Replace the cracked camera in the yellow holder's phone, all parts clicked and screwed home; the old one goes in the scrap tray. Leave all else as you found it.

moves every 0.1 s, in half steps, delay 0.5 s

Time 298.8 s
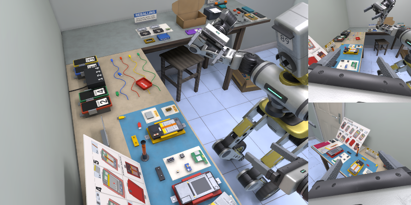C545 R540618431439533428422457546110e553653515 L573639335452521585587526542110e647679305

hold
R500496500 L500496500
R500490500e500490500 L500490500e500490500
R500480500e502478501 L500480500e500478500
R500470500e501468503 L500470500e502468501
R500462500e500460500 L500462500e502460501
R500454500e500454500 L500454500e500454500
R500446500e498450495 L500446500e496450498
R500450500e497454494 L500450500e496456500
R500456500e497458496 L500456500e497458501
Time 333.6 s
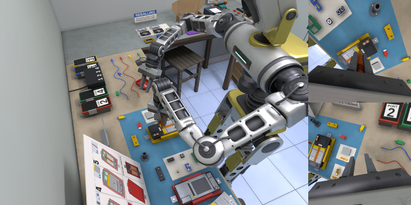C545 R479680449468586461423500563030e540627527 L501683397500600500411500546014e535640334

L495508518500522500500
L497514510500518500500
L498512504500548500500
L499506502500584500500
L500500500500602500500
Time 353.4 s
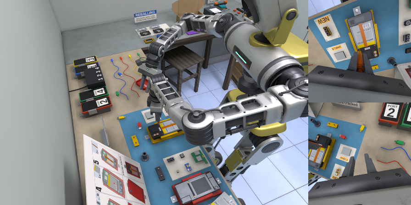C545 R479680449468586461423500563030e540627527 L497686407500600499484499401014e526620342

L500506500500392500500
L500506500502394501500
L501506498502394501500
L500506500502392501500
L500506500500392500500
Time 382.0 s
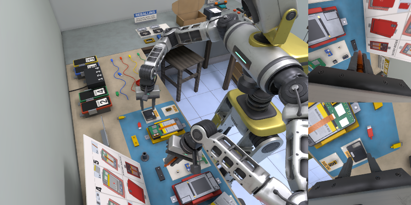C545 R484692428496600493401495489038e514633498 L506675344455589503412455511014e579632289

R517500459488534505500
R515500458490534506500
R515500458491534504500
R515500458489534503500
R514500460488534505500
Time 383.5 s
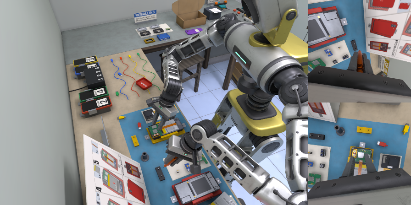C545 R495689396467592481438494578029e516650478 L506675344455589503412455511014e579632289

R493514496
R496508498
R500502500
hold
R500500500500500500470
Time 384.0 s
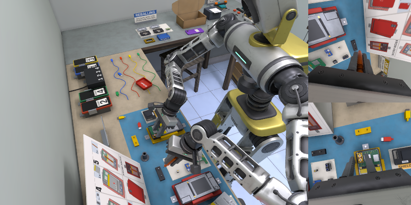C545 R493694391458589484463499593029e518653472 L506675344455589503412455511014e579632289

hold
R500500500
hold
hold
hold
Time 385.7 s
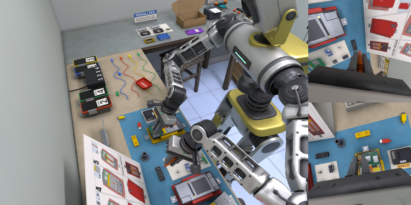C545 R493689391458589484464500593010e516651471 L506675344455589503412455511014e579632289

R480502603501508498500
R480502603500508500500
R479502604500508500500
R479500604500508500500
R480500603500508500500
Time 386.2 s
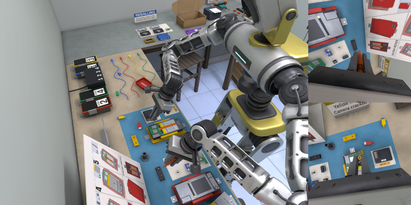C545 R489684409457589485468500595010e516645488 L506675344455589503412455511014e579632289

R480502603500508500500
R479502604500508500500
R479500604502508501500
R480500603502508501500
R480502603500508500500
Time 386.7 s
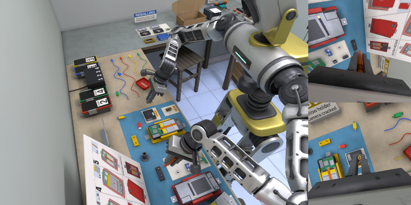C545 R484685437456589489475500597010e527636513 L506675344455589503412455511014e579632289

R479502604500508500500
R480502600500508500500
R483510579500508500500
R488522557500506500500
R496530529
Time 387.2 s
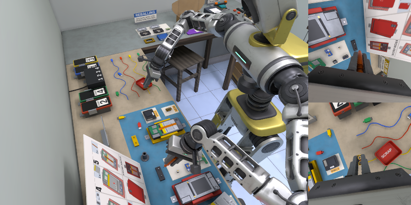C545 R479685466455589492483500599010e542622529 L506675344455589503412455511014e579632289

R500528509500502500500
R500518500
hold
hold
hold
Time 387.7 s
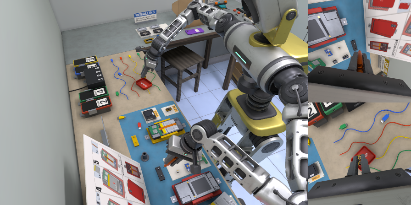C545 R474687490455589495490500599010e551613535 L506675344455589503412455511014e579632289

hold
R501510498
R502522496
R501536498
R501542498
R501536498
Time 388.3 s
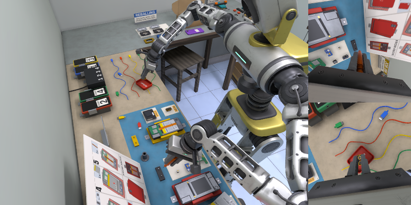C545 R474691491455589495491500600010e550614535 L506675344455589503412455511014e579632289

R501524498
R502516501
R500510500
hold
R500500500
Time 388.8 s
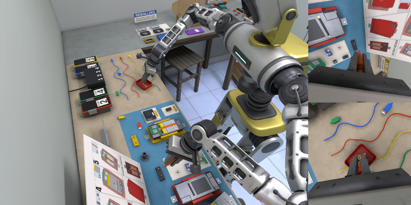C545 R474699490455589495490500600010e549617534 L506675344455589503412455511014e579632289

hold
hold
R500500500500500500510
R500500500500500500509
hold
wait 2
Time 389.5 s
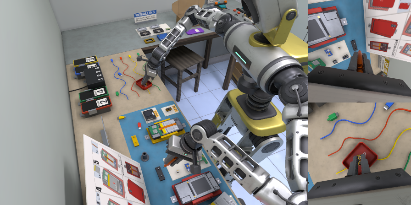C545 R474702490455589495491500600010e548619533 L506675344455589503412455511014e579632289

hold
R500494500
R500482500
R500464500501500498500
R502448501501498494500
R513444484504494488511
R530452455504490484500
R548472430504488479500
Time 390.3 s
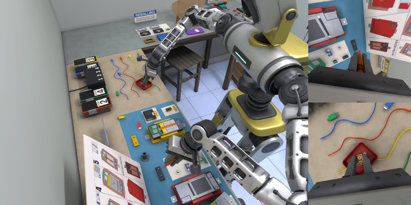C545 R474702490455589495491500600019e548619533 L506675344455589503412455511014e579632289

R557490417506488480500
R561502410505490482500e459534474
R561504410505490482500
R558504411505490482500
R561504410503490481500
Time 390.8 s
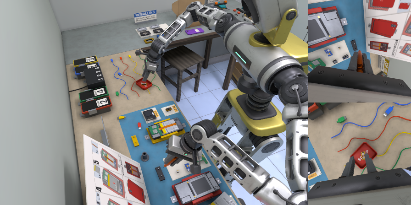C545 R477690486462592495486499599030e549615534 L506675344455589503412455511014e579632289

R561504410503490481500
R560502412503490481500
R555506420504490484500
R546516434504492484500
R530522455502494488500
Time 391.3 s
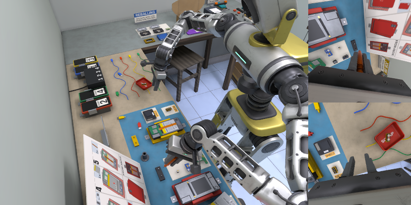C545 R493689461479598497476498597030e538625526 L506675344455589503412455511014e579632289

R514528482502494492500
R504524497
R502512501499498497500
hold
hold
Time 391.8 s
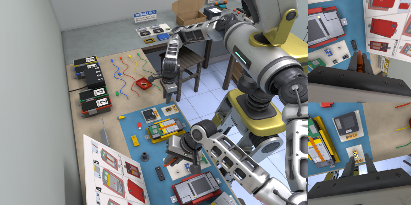C545 R509691439496600499467499594030e526638510 L506675344455589503412455511014e579632289

hold
hold
hold
hold
R500510500
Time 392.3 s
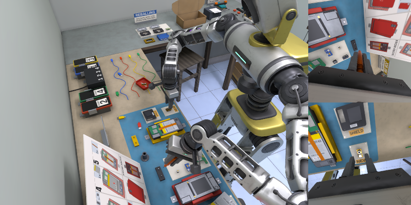C545 R511695437500600500464500593030e525641507 L506675344455589503412455511014e579632289

R500520500
R500524500
R500524500
R500520500
R500514500
R500508500
hold
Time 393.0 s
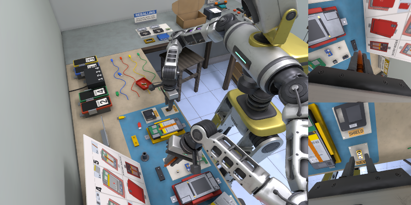C545 R510698437500600500464500593030e526642507 L506675344455589503412455511014e579632289

R500500500500502500500
R500500500500502500470
hold
hold
hold
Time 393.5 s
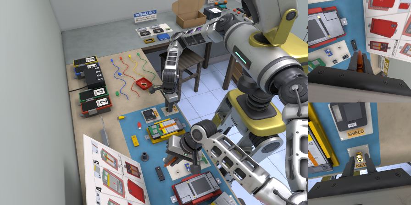C545 R510702437500600500464500593030e527643507 L506675344455589503412455511014e579632289

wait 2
R500488500
R500474500
R500460500
R498452495
R491456477
